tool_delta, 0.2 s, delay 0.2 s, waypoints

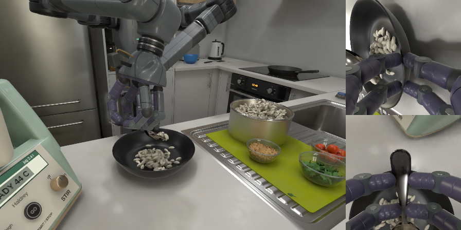R -98 218 433, -25 93 -28, -74 0 68, 14, tips 22 -18 155, 22 16 156, -22 12 156, -22 -12 156. L -68 297 590, 17 67 -73, -15 74 65, 0, tips 22 7 174, 22 -11 175, -22 -10 175, -22 8 175. Camera 1244, 1 39 92, 100 -3 0

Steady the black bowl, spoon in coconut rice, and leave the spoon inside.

R485500537500484500486t500503499i500497498m500495497r500506495 L500501501501500500501t500481490i501537477m501535479r501469483
